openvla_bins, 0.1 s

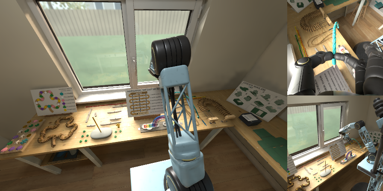R 271 -19 879, 65 70 30, -40 65 -65, 1, tips 0 -17 161, 30 94 176, 0 8 160, -30 95 176. Base. Camera 905, 0 -76 -65

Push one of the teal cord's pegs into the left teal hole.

111 143 123 125 112 105 0 128 128 128 128 128 128 128 128 128 128 128 128 128 128 128
